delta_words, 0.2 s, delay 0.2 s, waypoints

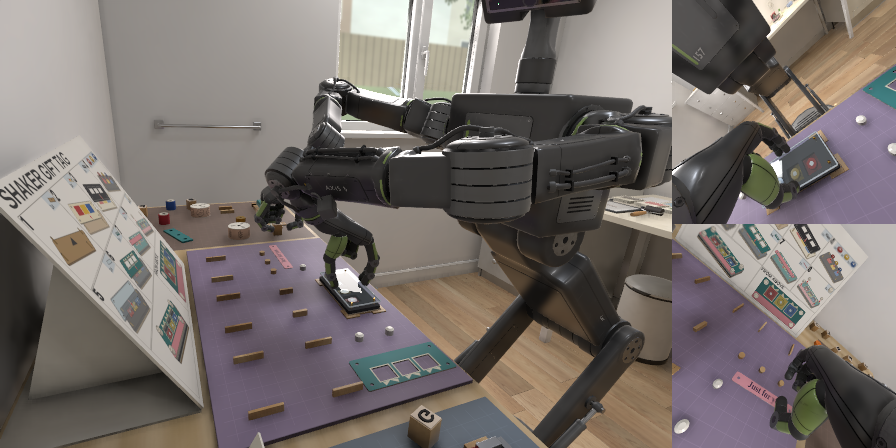R -108 284 803, -1 100 0, -91 -1 -41, 14, tips 17 26 106, 17 68 107, 6 43 74, -10 40 66, -21 39 60. L 39 307 635, 0 100 3, -91 2 -41, 43, tips 15 -19 124, 23 -75 125, 7 -78 125, -10 -43 56, -22 -41 51. Base. Camera 345, 1 31 95, 100 -5 0

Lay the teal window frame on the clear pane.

R down 1 away 1 cw 1 open 1i500500500m500500500r500500500l501500500 L down 2 tipaway 0 close 15t502487498i499506499m500508498r500500500l500500500 B500499500
